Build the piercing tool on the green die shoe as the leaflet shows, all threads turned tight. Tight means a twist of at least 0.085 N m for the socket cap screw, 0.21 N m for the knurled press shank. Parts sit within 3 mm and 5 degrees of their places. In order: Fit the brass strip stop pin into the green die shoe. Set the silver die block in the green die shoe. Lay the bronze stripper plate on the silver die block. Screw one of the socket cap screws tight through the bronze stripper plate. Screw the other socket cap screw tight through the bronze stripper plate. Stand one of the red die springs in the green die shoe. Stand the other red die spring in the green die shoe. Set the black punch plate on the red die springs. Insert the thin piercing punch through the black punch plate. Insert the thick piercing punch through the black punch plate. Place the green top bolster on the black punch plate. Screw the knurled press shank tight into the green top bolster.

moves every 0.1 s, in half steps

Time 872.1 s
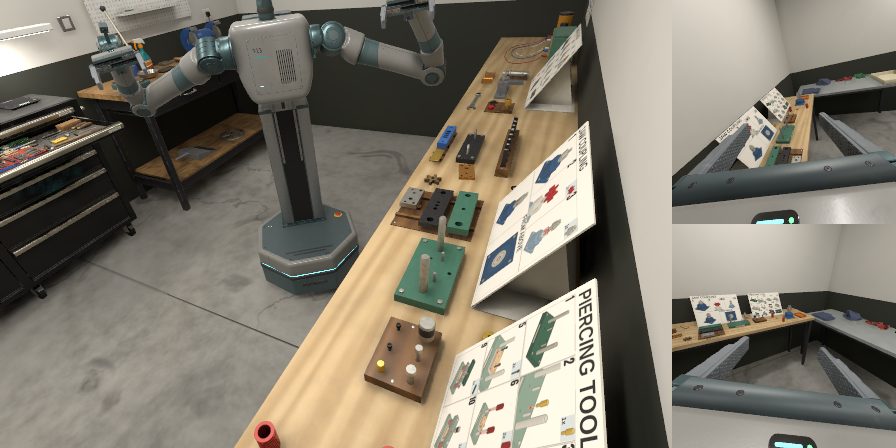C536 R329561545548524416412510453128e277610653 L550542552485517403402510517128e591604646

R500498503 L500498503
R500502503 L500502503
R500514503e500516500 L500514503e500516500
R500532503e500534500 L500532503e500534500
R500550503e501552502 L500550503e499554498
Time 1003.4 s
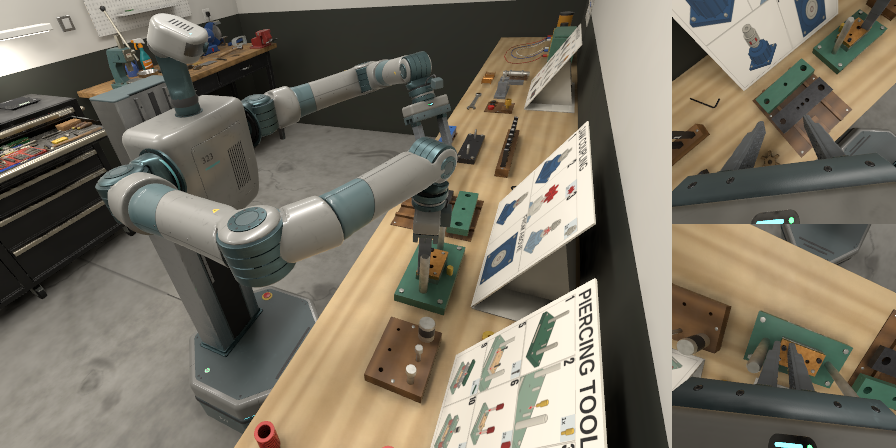C536 R537644398499600500521500598015e463583355 L565626487522589460413500451071e519590590

R497498500500490500485
hold
hold
hold
R497498500502506499500
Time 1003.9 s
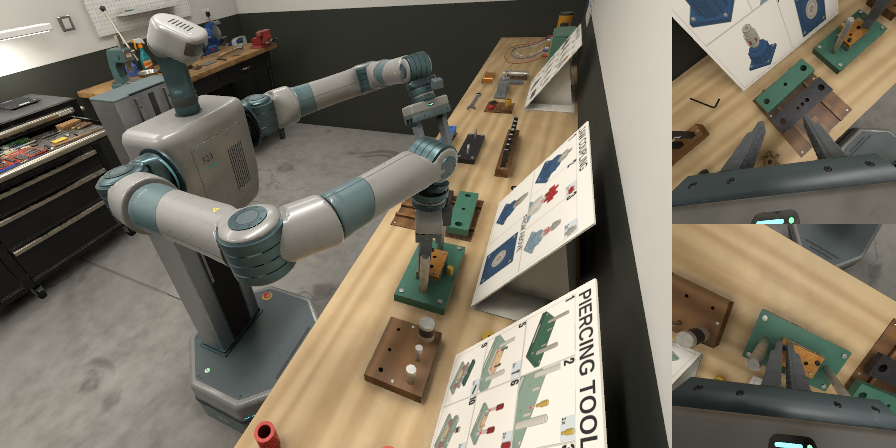C536 R537644398499600500516500599007e463583356 L565626487522589460413500451071e519590590

R497498500500544500500
R497498500500586500500
R497498500500622500500
R497498500500642500500
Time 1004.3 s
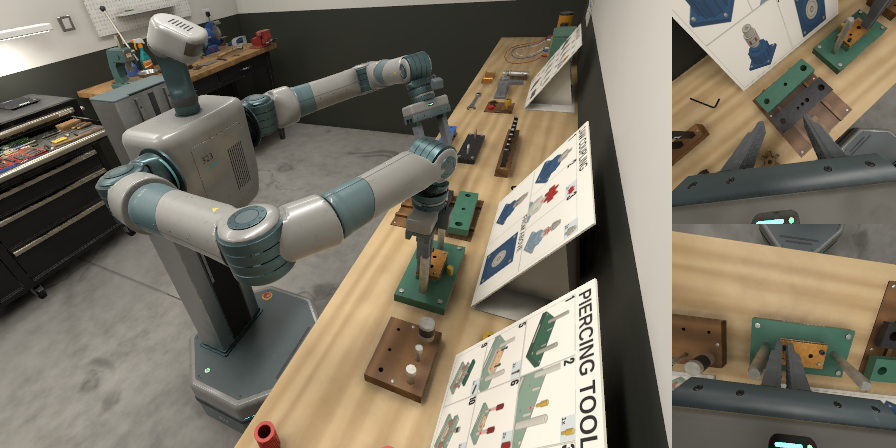C536 R537644398499600501555500584007e463583356 L565626487522589460413500451071e519590590

R497498500500648500500
R497498500500652500500e500486503
R497498500500652500500
R497498500498652501500
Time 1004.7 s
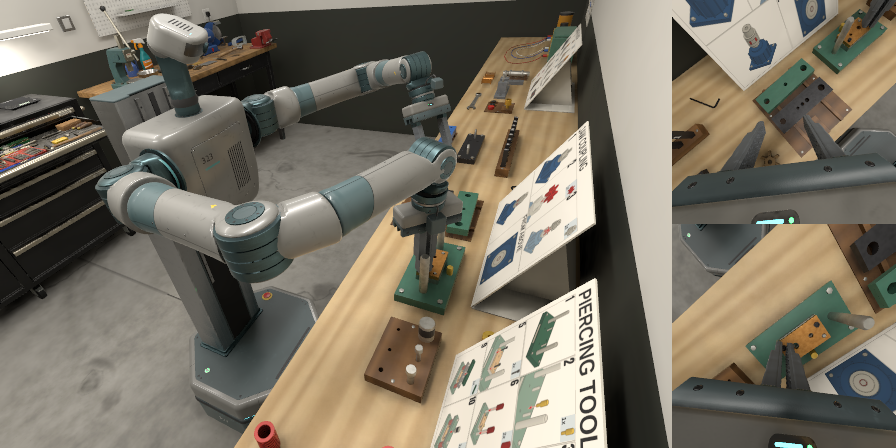C536 R537644398500600501598500520007e463581355 L565626487522589460413500451071e519590590

R497498500498652501500
R497498500498652501500
R497498500500652500500
R497498500500652500500
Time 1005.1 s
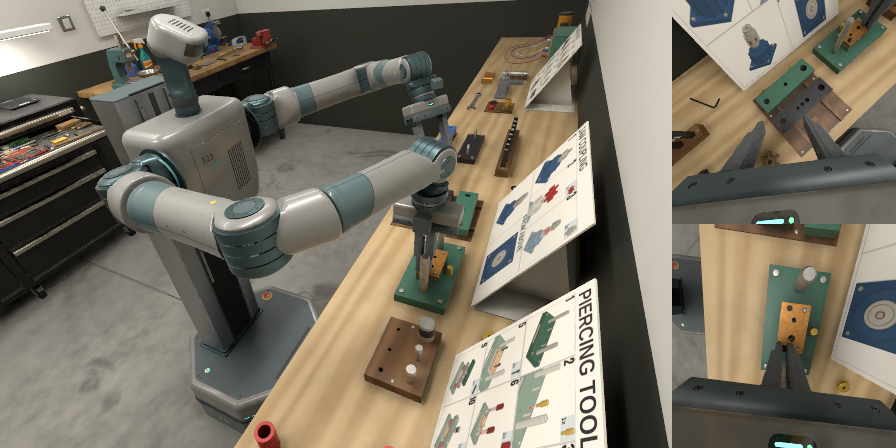C536 R537644398500600500583501445007e463579356 L565626487522589460413500451071e519590590

R497498500500652500500
R497498500500652500500
R497498500500654500500
R497498500500654500500
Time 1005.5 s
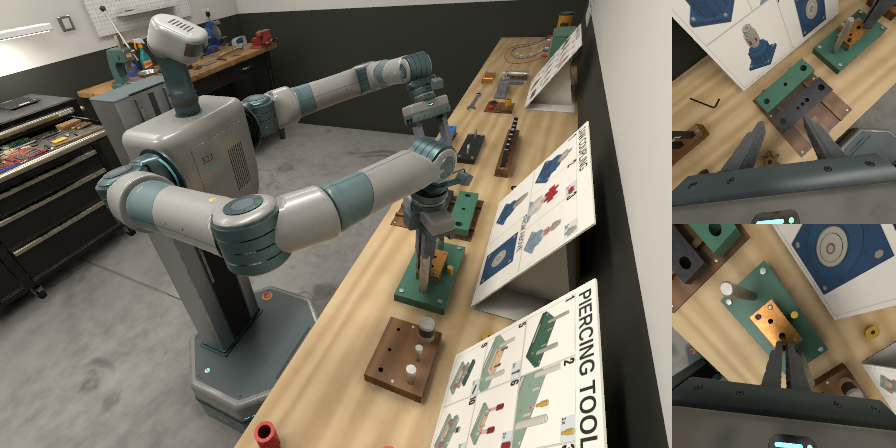C536 R537644398500600501519501402007e463578356 L565626487522589460413500451071e519590590

R497498500500654500500
R497498500500652500500
R497498500498652501500e500484507
R497498500500652503500
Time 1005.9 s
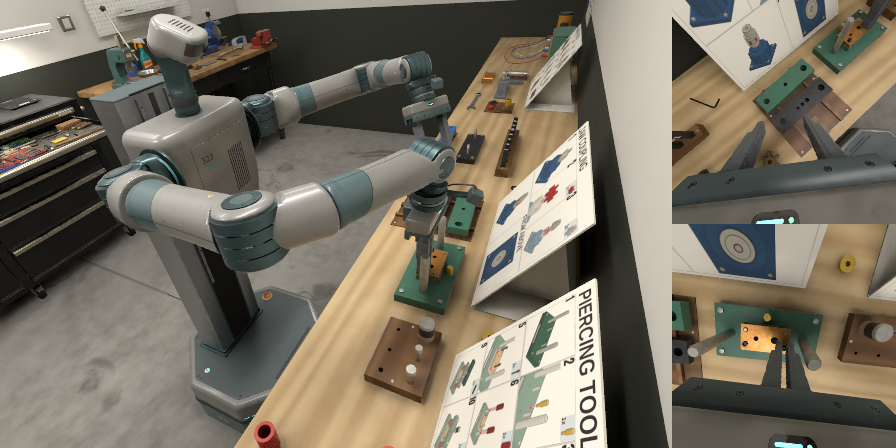C536 R537644398500600500444500417007e462576356 L565626487522589460413500451071e519590590

R497498500500652503500
R497498500500646500500
R497498500500608500500
R497498500500566500500
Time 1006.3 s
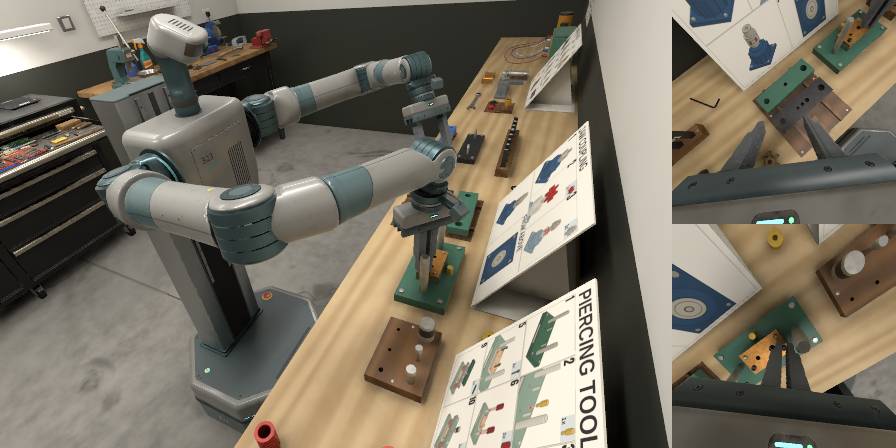C536 R537644398500600500404500472008e462574356 L565626487522589460413500451071e519590590

R497498500500532500500
hold
hold
hold
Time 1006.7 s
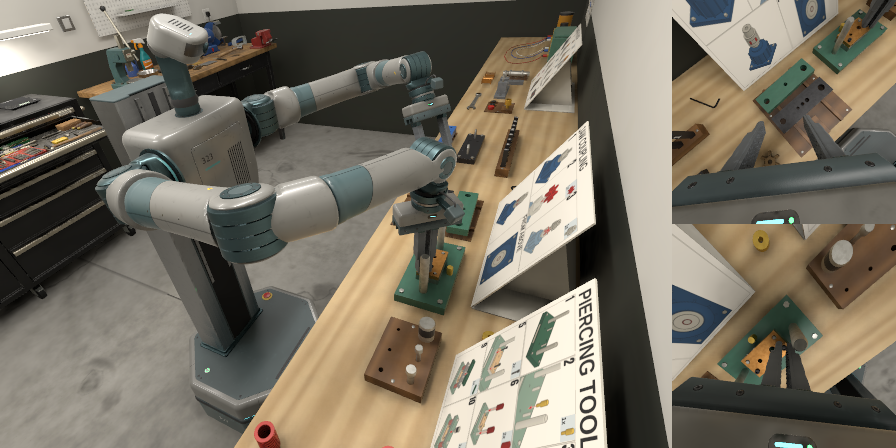C536 R537644398500600500402500480008e462573357 L565626487522589460413500451071e519590590

hold
R497498500500500500510
R497498500500500500507
hold
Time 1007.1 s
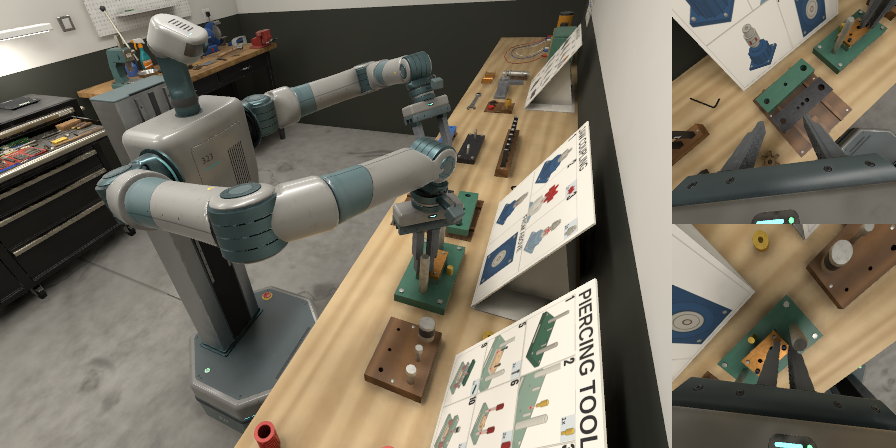C536 R537644398500600500402500481015e462573357 L565626487522589460413500451071e519590590

hold
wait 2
R496464498
R496428498
R496386498
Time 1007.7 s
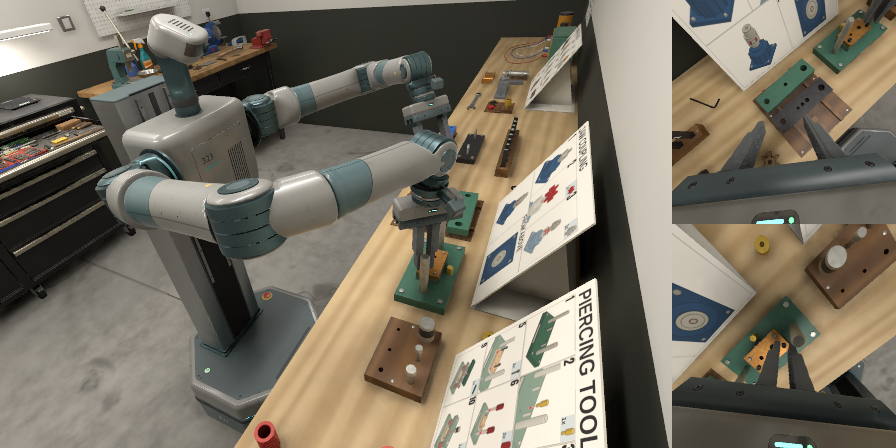C536 R537639398500600500402500481015e462571357 L565626487522589460413500451071e519590590

R488368491499500498503
R466382465495496496500
R437414433489490496512
R410454405486486495500
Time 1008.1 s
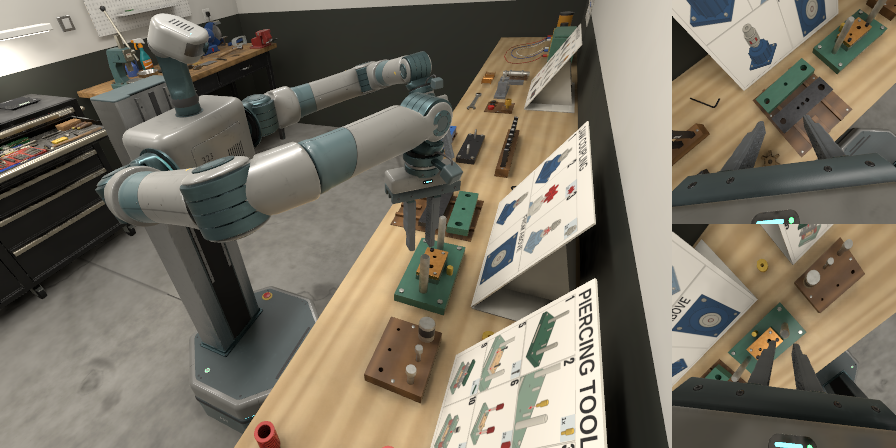C536 R532622393502600497402501478030e457562355 L565626487522589460413499451071e519590590

R396484388485482494505e400480408
R388502382482482493500
R388510382482482493500
R388514382482482493500
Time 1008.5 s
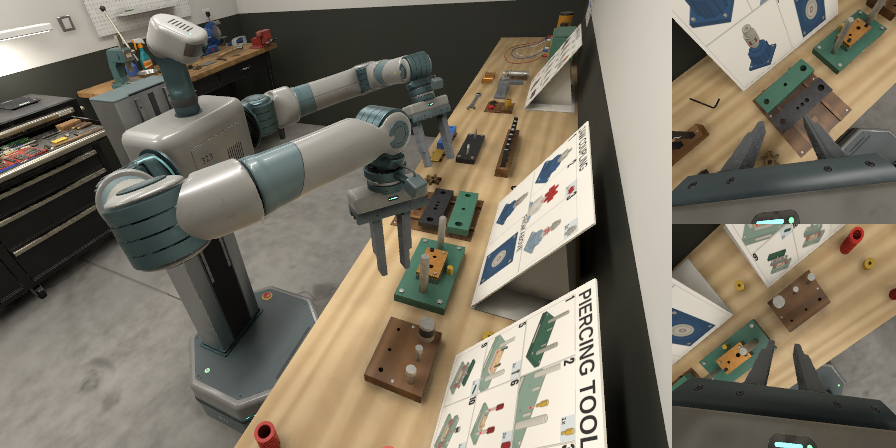C536 R516622375506599489405503469035e441559340 L565626487522589460413500451071e519590590

R388514382482482493500
R387514380482480493500
R387514380482480493500
R387514380482482493500e359524433
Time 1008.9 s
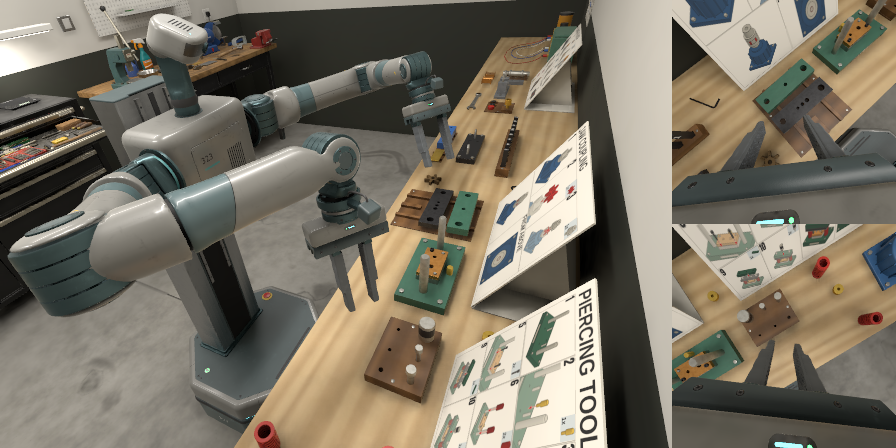C536 R500624357512597481409503459035e421562327 L565626487522589460413499451071e519590590

R385514381482482493500e355528441
R386514383482482493500e351534449
R386514383482482493510e346542456
R388512382482482493500e345550464
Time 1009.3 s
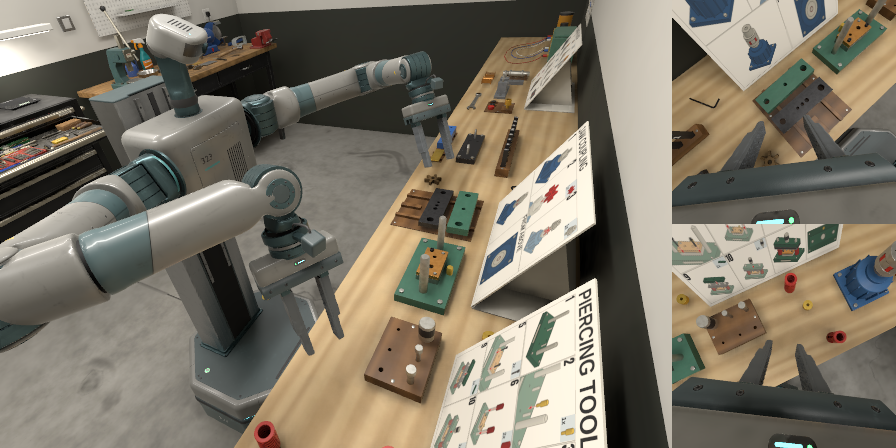C536 R483627339518595473413503450045e398567319 L565626487522589460413500451071e519590590

R388512382482482493511e342552474
R388514382482482493500
R393518388482482493500
R411534409485486494500
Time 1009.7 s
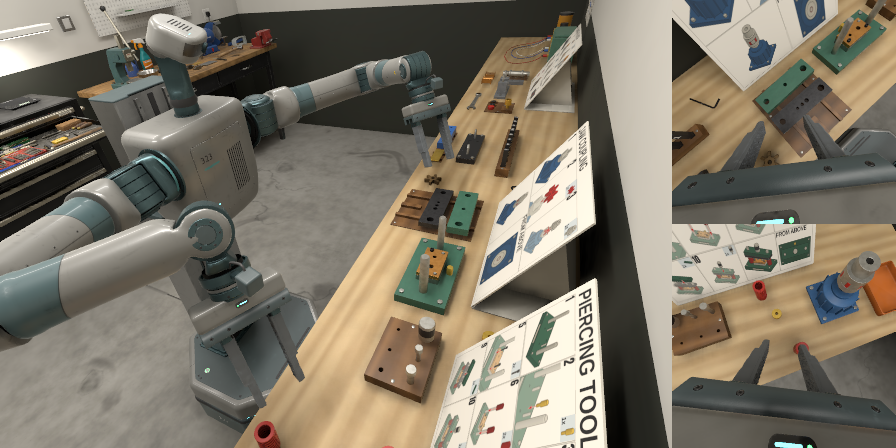C536 R467629321525591467419502442054e373575315 L565626487522589460413500451071e519590590

R435550434489490496500
R462546463
R481530482
hold
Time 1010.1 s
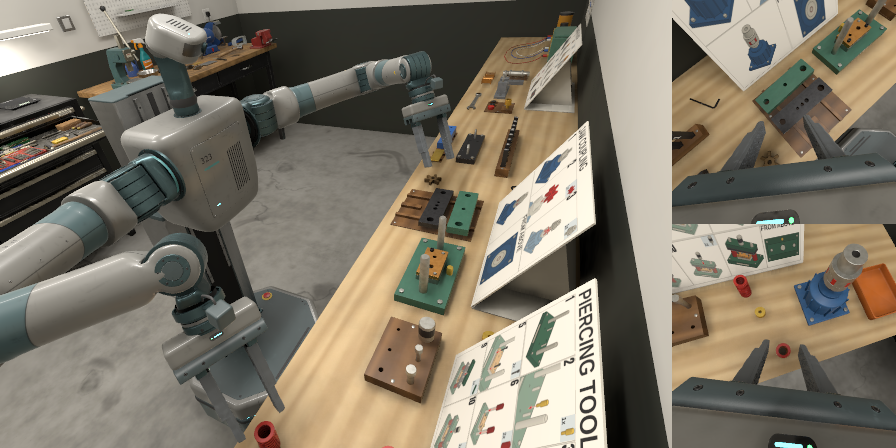C536 R461636315527590465421501439054e361582315 L565626487522589460413500451071e519590590

hold
R498498501498500501500
R498498501
hold
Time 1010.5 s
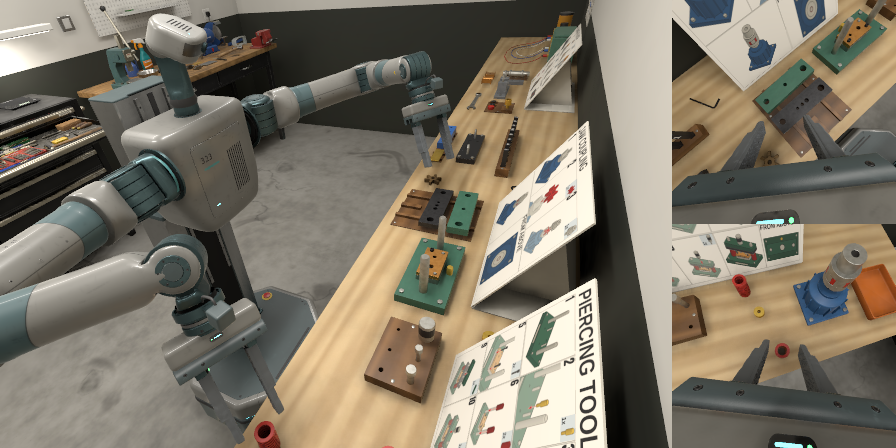C536 R461636314527589464421500439054e361583315 L565626487522589460413500451071e519590590

R498502501
R501516502
R503532500500500500497
R503542500500500500497
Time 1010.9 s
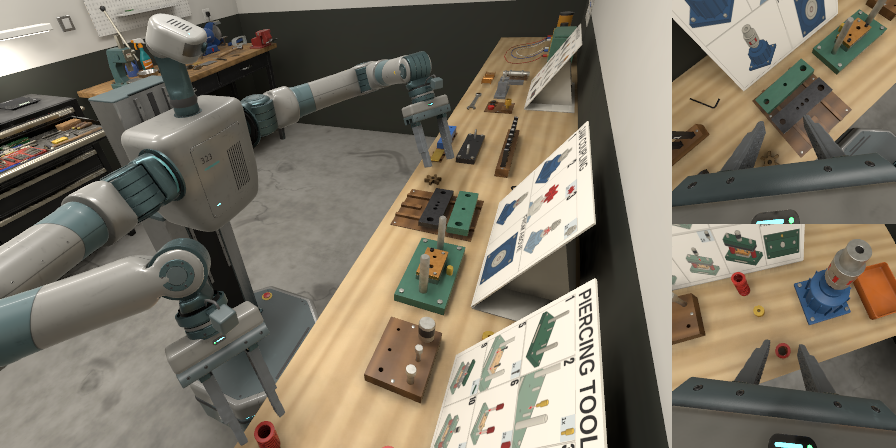C536 R461639314527590465421500439051e361583315 L565626487522589460413500451071e519590590

R500544500
R500542500
R498540501
R498528501
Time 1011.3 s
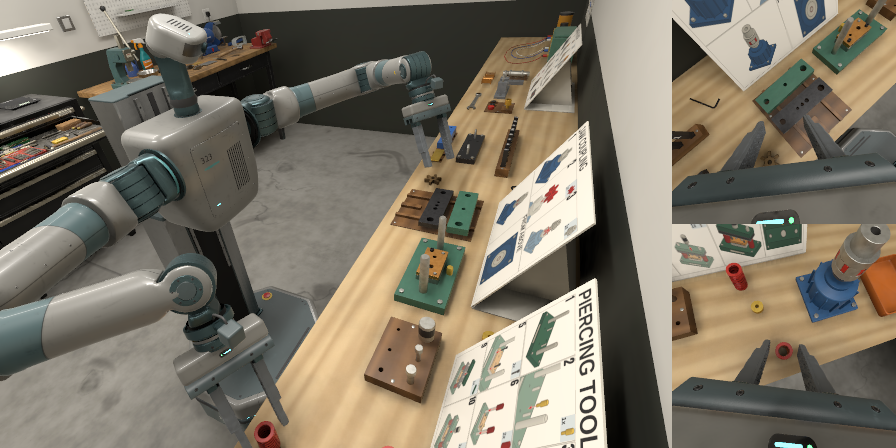C536 R461645314527590464421500439051e361585315 L565626487522589460413500451071e519590590

hold
hold
R498500501499500498460
R498498501500500500460
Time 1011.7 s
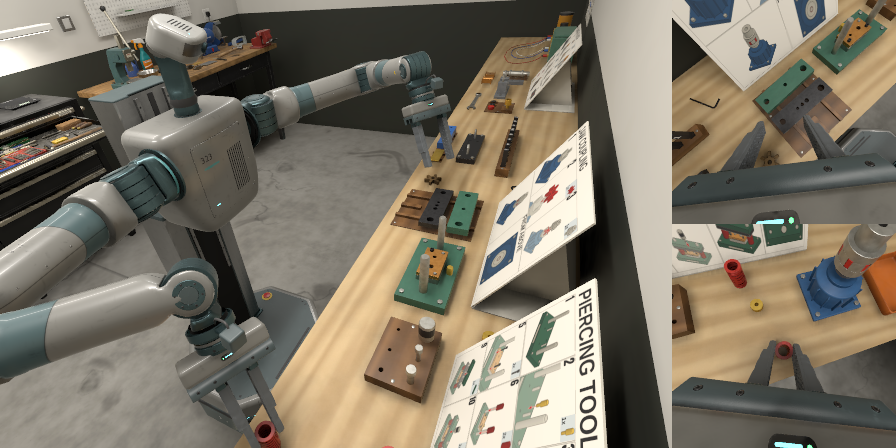C536 R461647314527589464421500439029e361586315 L565626487522589460413500451071e519590590

R498498501500500500470
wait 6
R500498503
hold
hold
hold
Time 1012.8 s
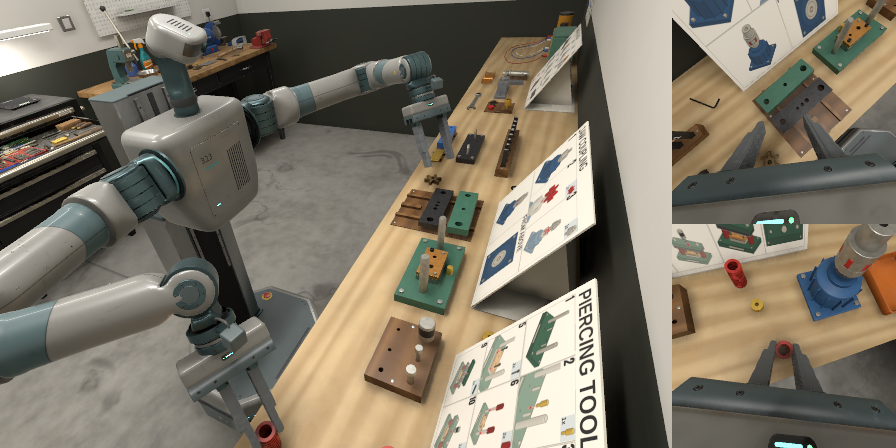C536 R461647315527589464421500439029e362586315 L565626487522589460413500451071e519590590

hold
R501468504500498500500
R506440511500496500500e510478500
R529422535499490498500e534462499
R554420565499484498500e563452497
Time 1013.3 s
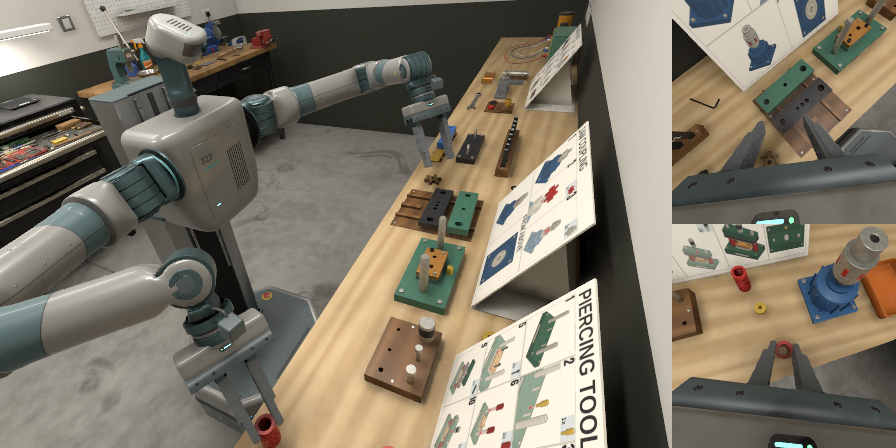C536 R463641316528590465422500438029e362584315 L565626487522589460413500451071e519590590

R575430589500478500500e592446498
R588438604500476500500e610440502
R594444612500474500500
R594446614500472500500
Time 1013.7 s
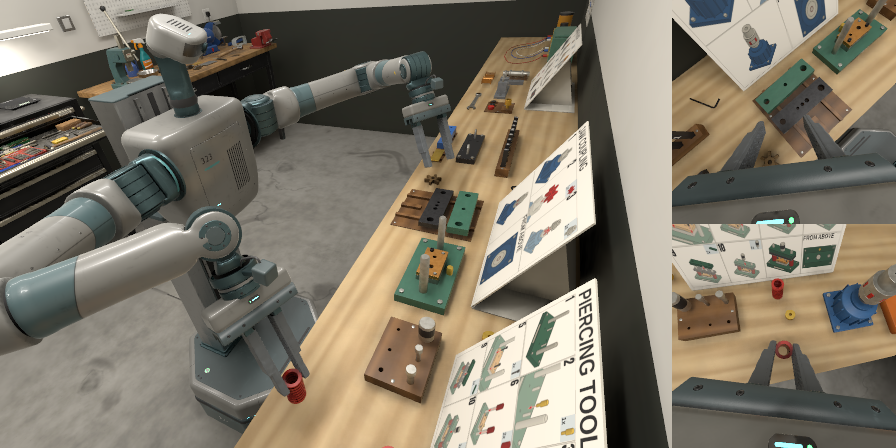C536 R475631330531589468429499429029e377575315 L565626487522589460413500451071e519590590

R595446616500472500500
R595448616500472500500e621446524
R596450618502472499500e620448530
R598452616502470499500e618450536
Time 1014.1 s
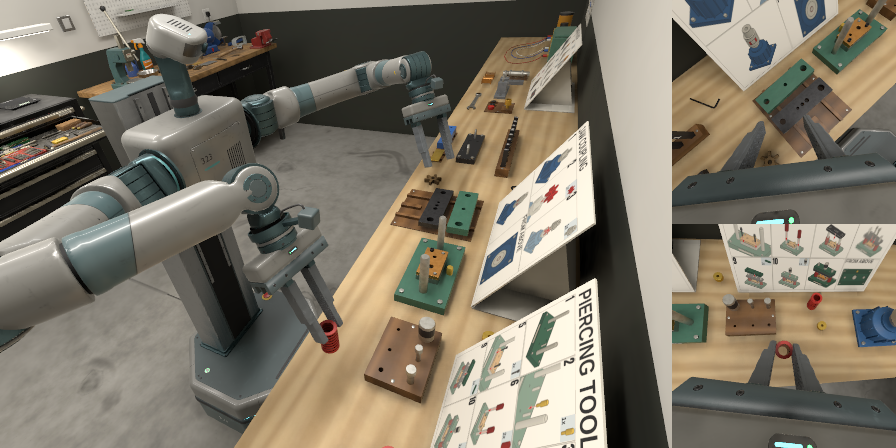C536 R489624347535590473440499420029e395567318 L565626487522589460413500451071e519590590

R596454618502470499500e620456542
R596458618500470500500e618458546
R598460619499470498500e618462554
R598464619499470498500e616466558
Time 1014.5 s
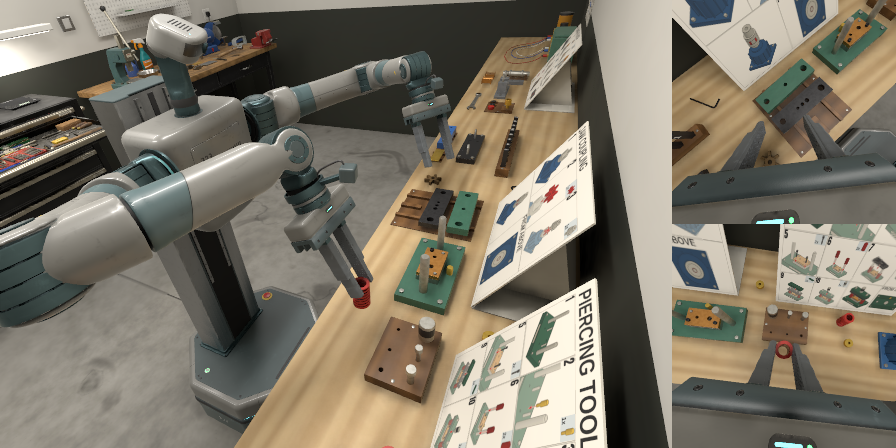C536 R505617364539590479453499412029e413560325 L565626487522589460413500451071e519590590

R599468621500470497500e614472562
R598470619502470499500e611474567
R598474619502470499500
R598478619502470499500
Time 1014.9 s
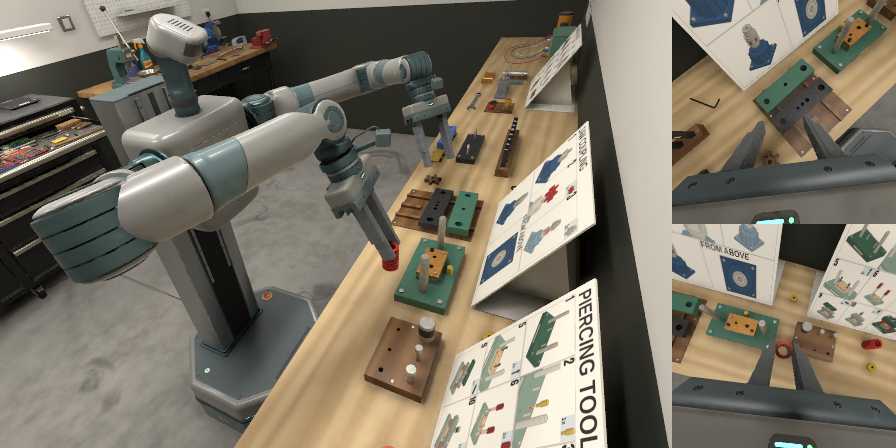C536 R520613382541590485468499405029e430555334 L565626487522589460413500451071e519590590

R599480621499470498500
R599482621500470497500
R599482621500470497500
R598482619500470497500e597502592
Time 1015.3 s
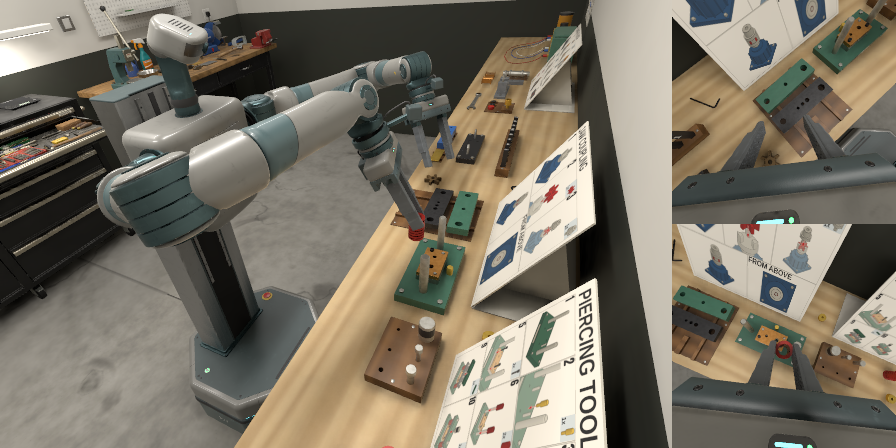C536 R535610401543590492483499402029e445554347 L565626487522589460413500451071e519590590

R596486618500472497500e592502596
R592492611499474498500
R571516587500478497500
R543538557
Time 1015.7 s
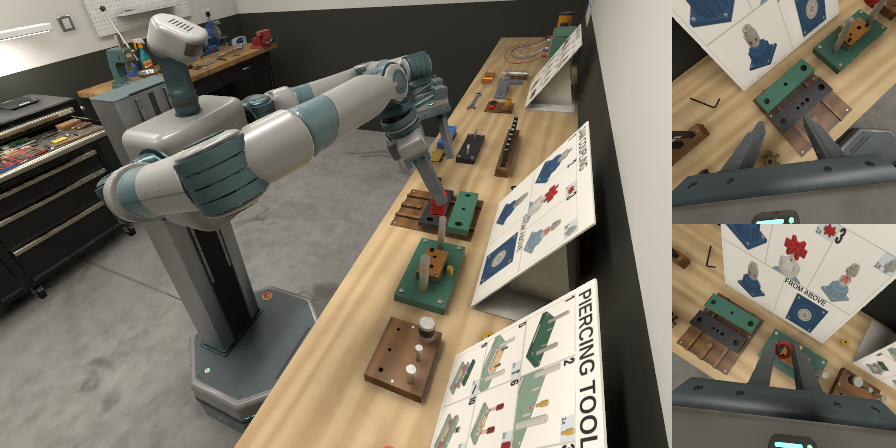C536 R550610418544590497497499400029e458554360 L565626487522589460413500451071e519590590

R521540527502492499500
hold
hold
hold
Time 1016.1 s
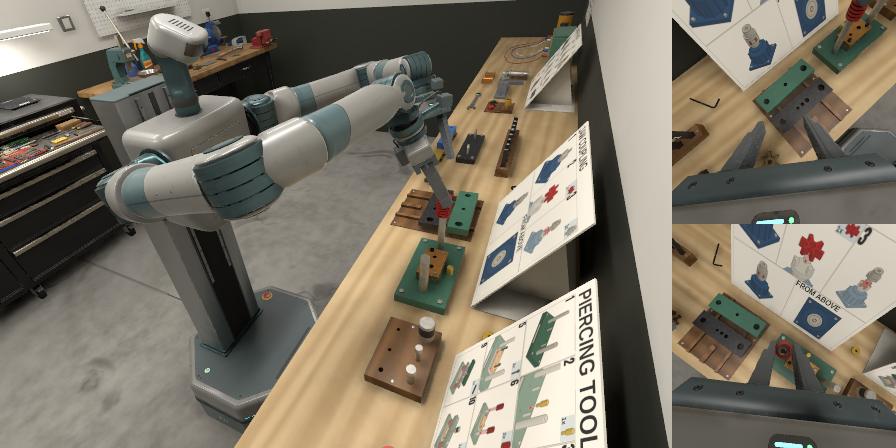C536 R552615421544590500500499400029e461558362 L565626487522589460413500451071e519590590

hold
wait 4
R496498498
hold
hold
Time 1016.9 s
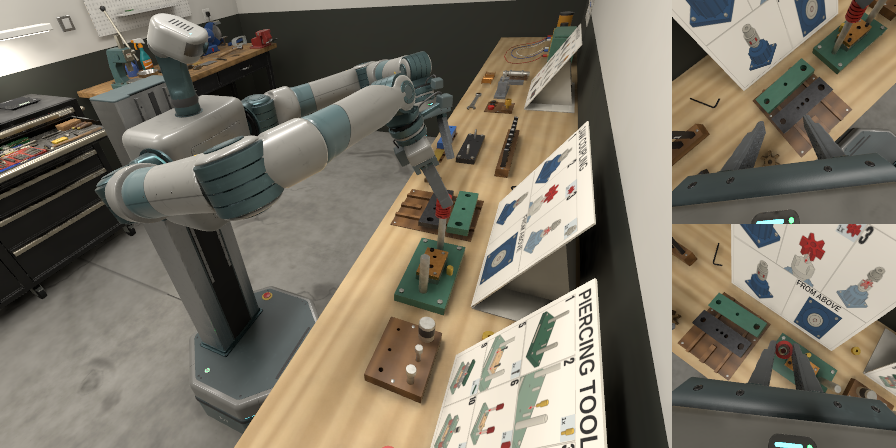C536 R552615421544590500500499400029e461558362 L565626487522589460413500451071e519590590

R496500495
R498504494
R498508494
R499514496
R498528497
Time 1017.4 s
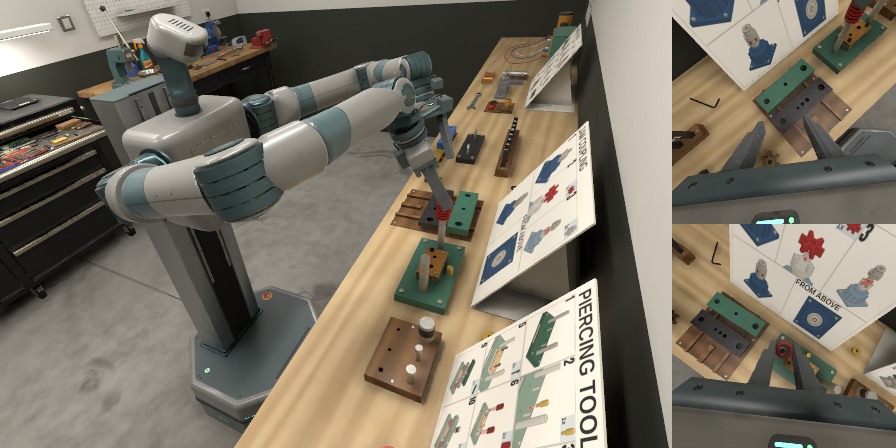C536 R553616421544590500500499400029e461559362 L565626487522589460413500451071e519590590

R497542500
R496558498
R497568500
R497576500
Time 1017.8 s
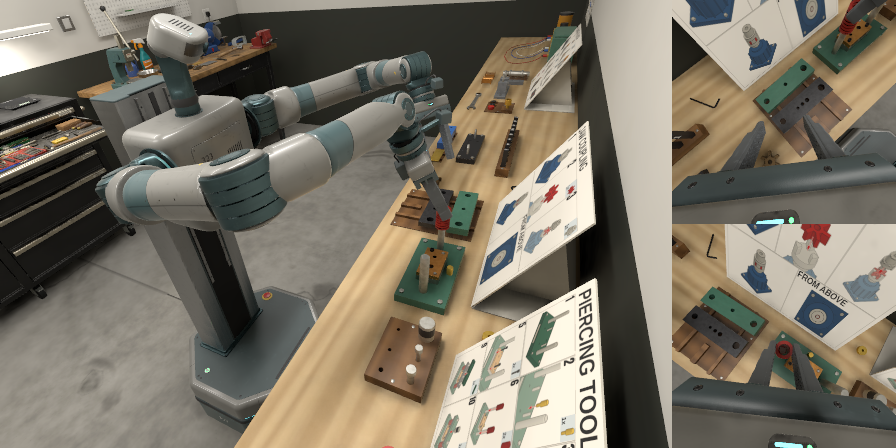C536 R553624421544590499500499400029e462563361 L565626487522589460413500451071e519590590

R497578500
R496576498
R496570498
R497556500
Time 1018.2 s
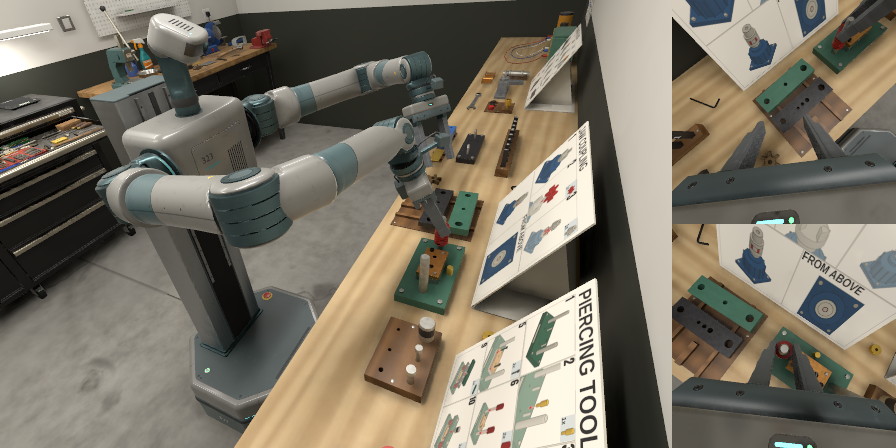C536 R553636420544590500500499400029e464570360 L565626487522589460413500451071e519590590

R497542500e506522501
R497524500
R496510501
hold
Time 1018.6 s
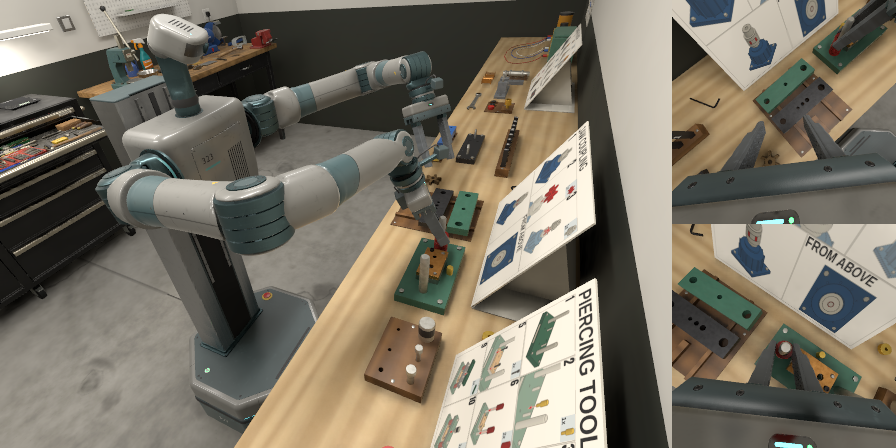C536 R553641420545589500500499400029e464572359 L565626487522589460413500451071e519590590

hold
R496500498500500500500
hold
R497502500500500500512
hold
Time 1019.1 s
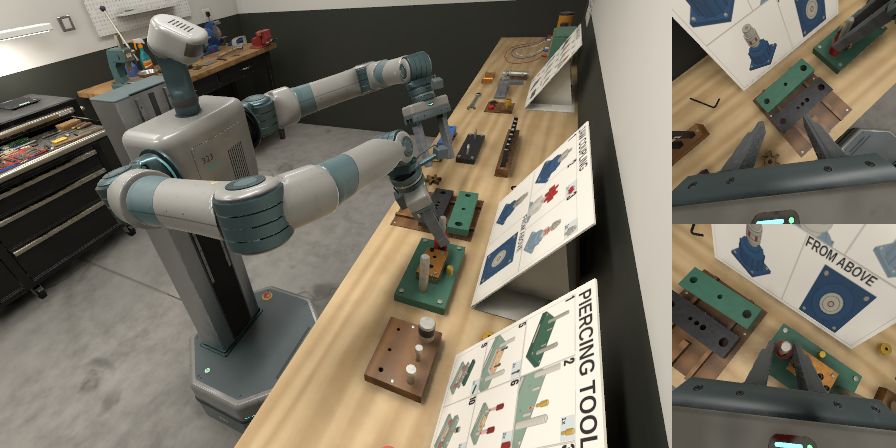C536 R553642421545589500500500400041e464572359 L565626487522589460413500451071e519590590

hold
hold
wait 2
R496464498
R496432498
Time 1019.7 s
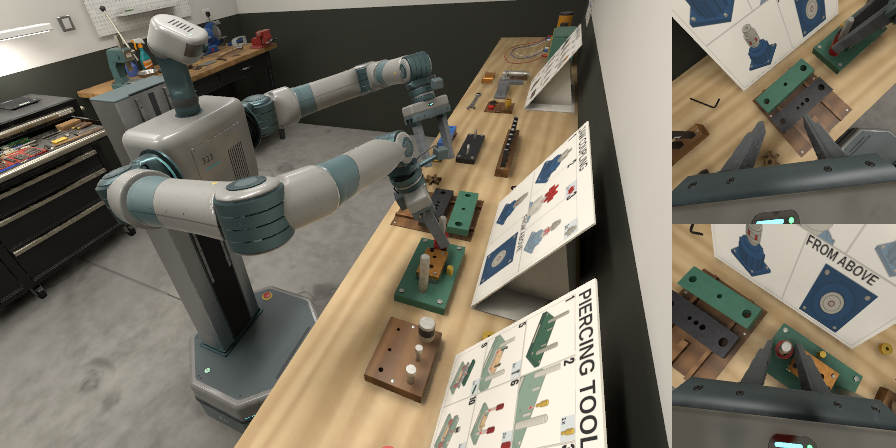C536 R553641421544590500500499400041e464572359 L565626487522589460413500451071e519590590

R498398497
R494386492500502500500
R484396462499508498500
R468416424500514497504
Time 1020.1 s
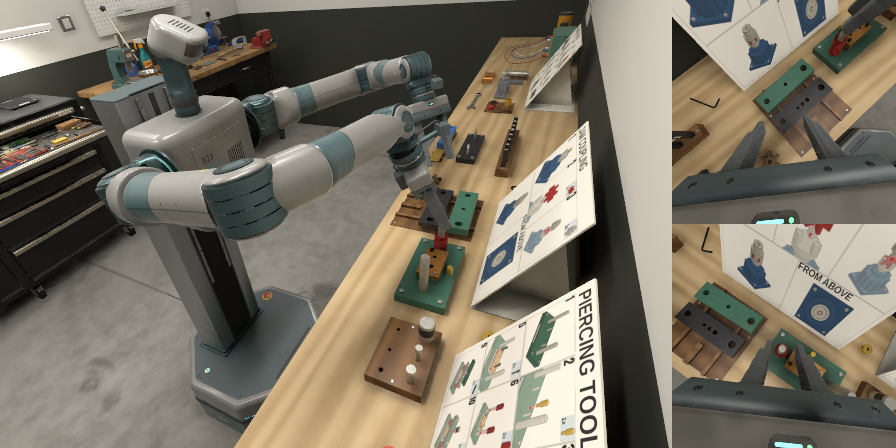C536 R552626419545589499499499400041e462564360 L565626487522589460413500451071e519590590

R454444387500520497500e432468433
R445464364500524497500e422482421
R441478352498526497500e416488418
R440484347498528497500
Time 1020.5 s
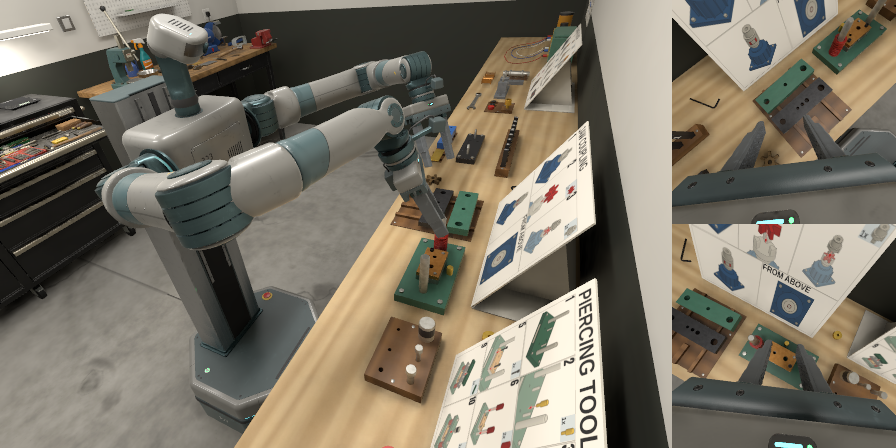C536 R545619401546589494488499401045e451560349 L565626487522589460413500451071e519590590

R439488346498528497500
R437492344498528497503
R436496345498528497500
R437500344498528497500e408514434
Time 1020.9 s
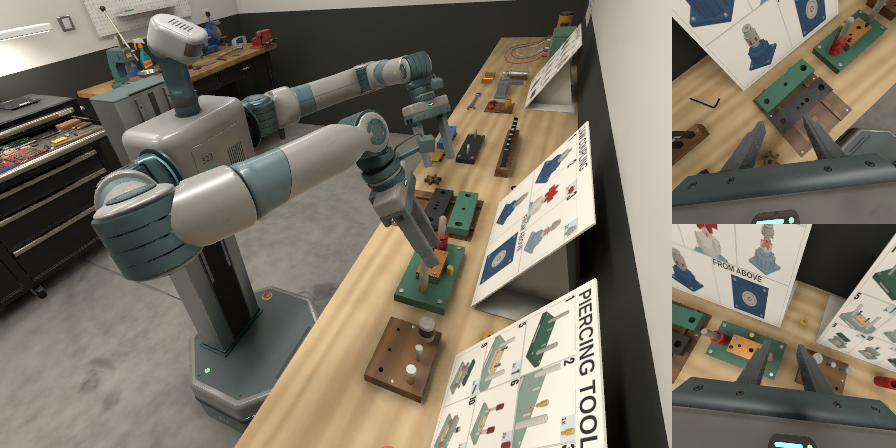C536 R537618378546588486474499403048e437561337 L565626487522589460413500451071e519590590

R436506345499530496500e410516440
R437510344499530496500e411520445
R437514347499528496500e411524449
R437518347499528498500
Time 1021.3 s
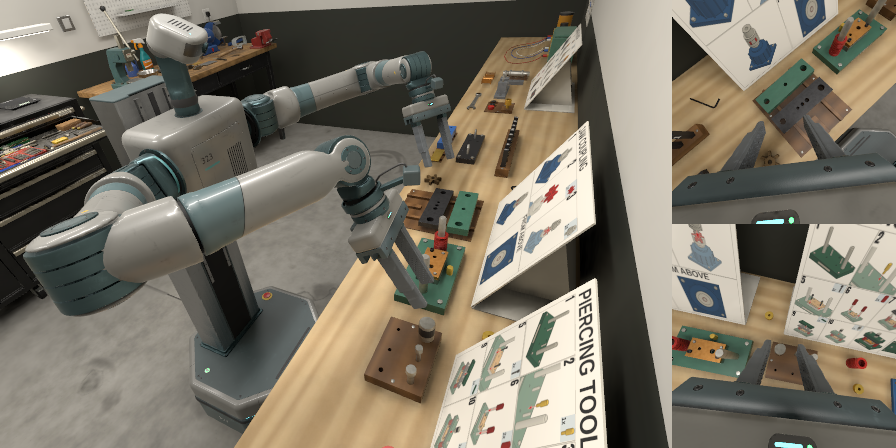C536 R528619355546587479460499409048e422563327 L565626487522589460413500451071e519590590

R437522347499528498500
R437526347498528497503
R435530348498528497500
R437532350498528497503e427534470
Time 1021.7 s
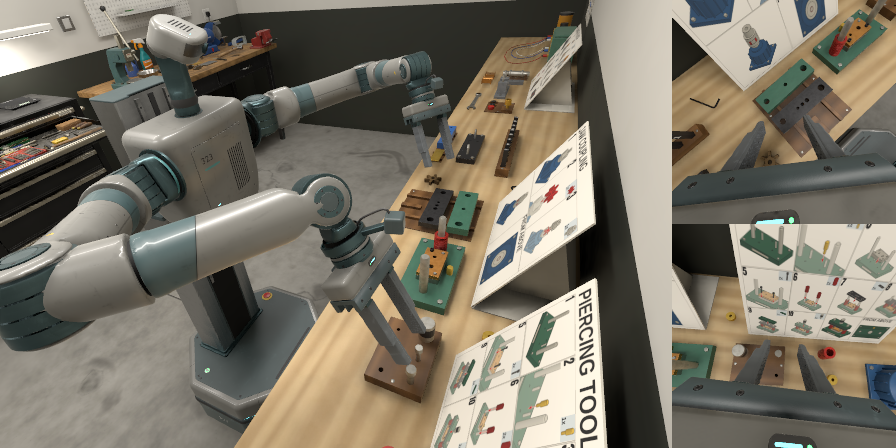C536 R519623332543586472447499415051e409569321 L565626487522589460413500451071e519590590

R437532350498528497500e431530475
R440536355498528497500e436532478
R451550382498522497500e452534483
R464562417499516498500
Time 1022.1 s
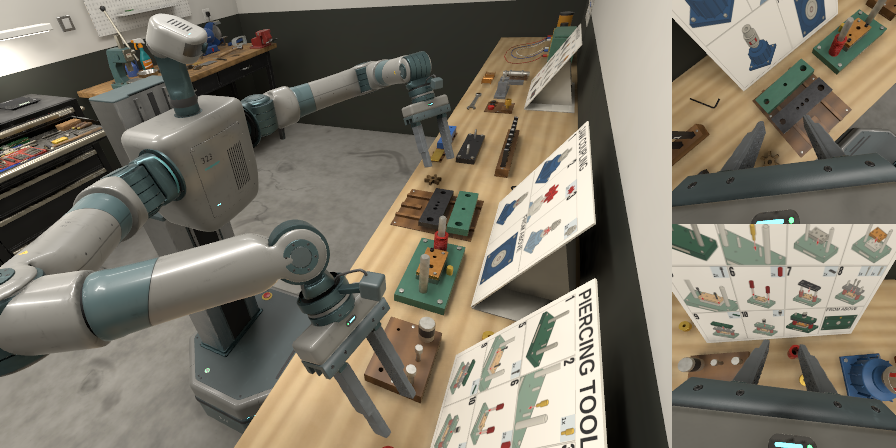C536 R510629310540585466436500423054e399574317 L565626487522589460413500451071e519590590

R478552454
R489532478
hold
hold
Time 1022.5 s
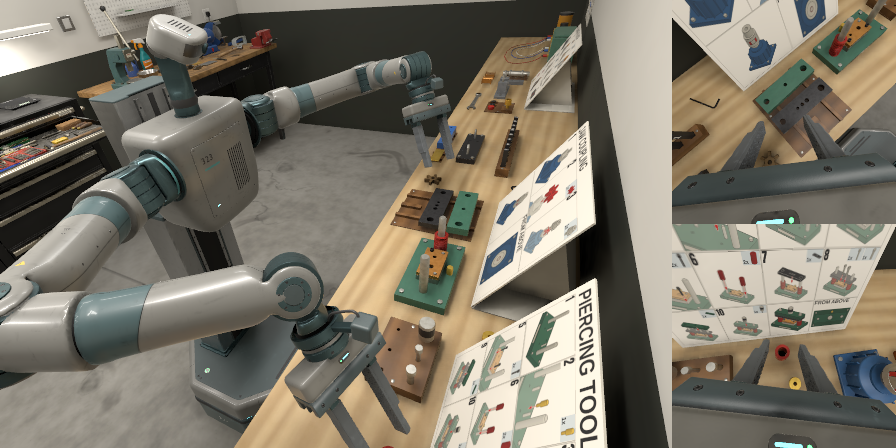C536 R508636304539585464433500426054e396577316 L565626487522589460413500451071e519590590

hold
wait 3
R500496503
R501496504
hold
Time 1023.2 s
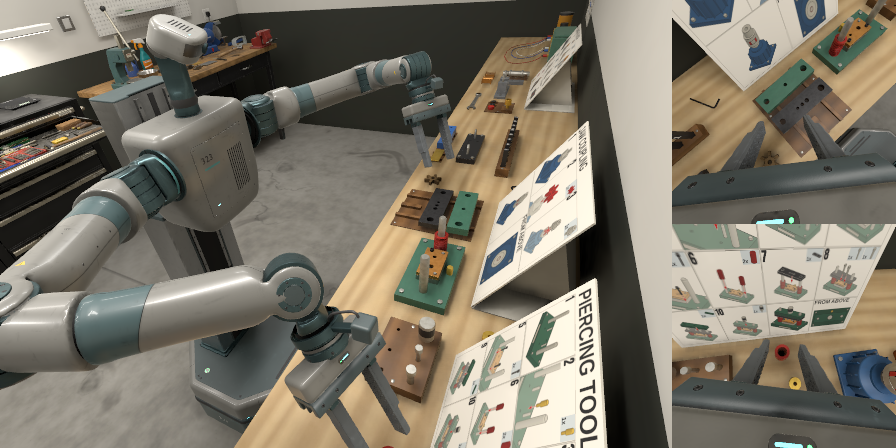C536 R508636304539585464433500426054e397577316 L565626487522589460413500451071e519590590

hold
R498498501
hold
hold
R499516498
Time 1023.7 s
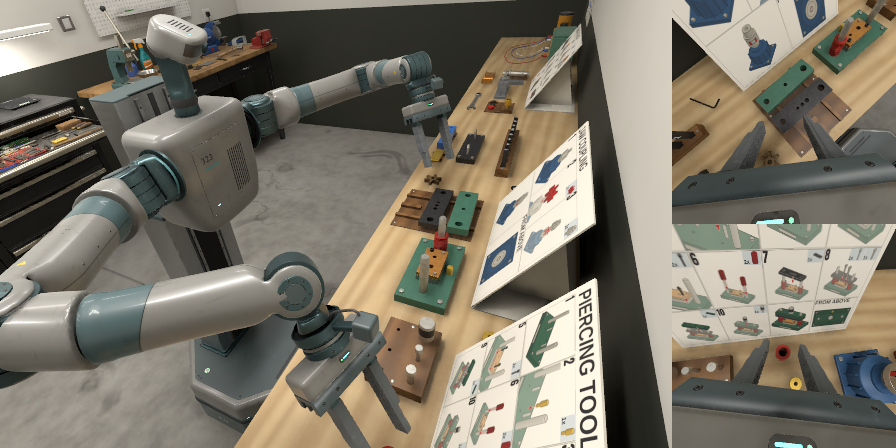C536 R508635304539585464433500426054e397577316 L565626487522589460413500451071e519590590

R499532496
R499544496
R500546497500500497496
R500544500
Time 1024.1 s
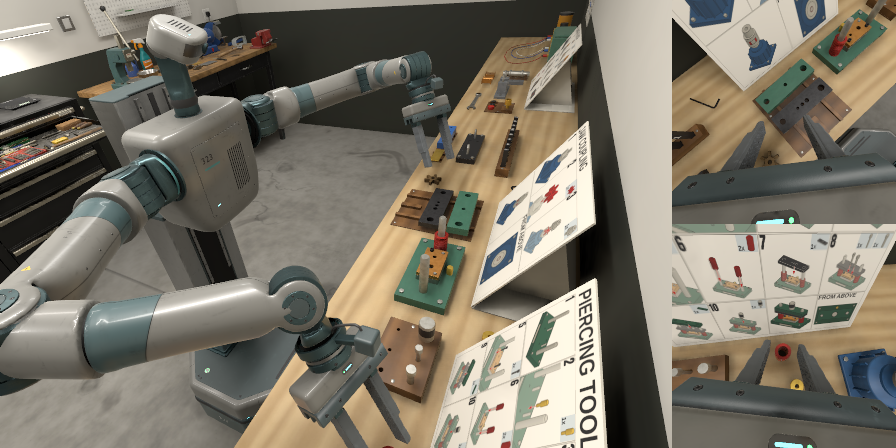C536 R508642304539585464433500426050e397579316 L565626487522589460413500451071e519590590

R498540501
R498528501500500500500
hold
R498506501
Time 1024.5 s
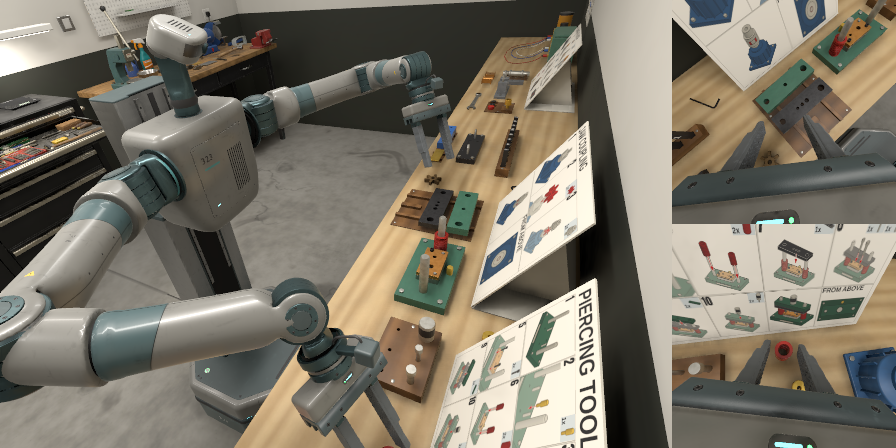C536 R508646303540585464433500426050e397582316 L565626487522589460413500451071e519590590

R498500501500500500460
R498500501500500500460
R498498501500500500460
R498498501500500500490
R498498501500500500490
R498498501500500500490
hold
